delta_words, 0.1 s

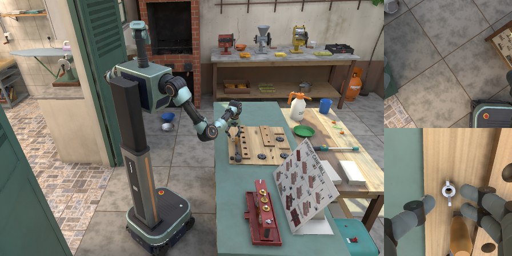R 253 1045 1531, 0 100 -1, 100 0 4, 27, tips 0 -23 146, 12 21 147, -12 21 147. L -360 847 2197, 29 90 33, 76 0 -65, 126, tips 0 75 145, 12 -74 147, -12 -74 147. Base. Camera 1100, -2 53 85, 100 4 0

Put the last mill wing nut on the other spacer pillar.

R left 1 down 9 ccw 1 open 1t500499500i500500500m500501500 L right 0 tipaway 0 B500500500
